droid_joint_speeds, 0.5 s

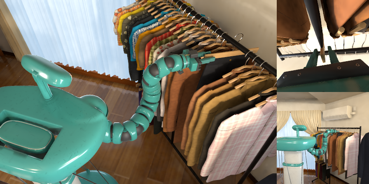R joints 72 29 -30 27 -45 -35 -14, 490 -662 1433, 57 -82 -6, 82 57 0, 33. Torso joints 588. Camera -470 -661 2213, 62 24 -75, 32 -95 -4

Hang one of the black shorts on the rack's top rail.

[-0.31, -0.03, -0.01, 0.06, -0.40, 0.00, -0.26, 1.00, 0.000]
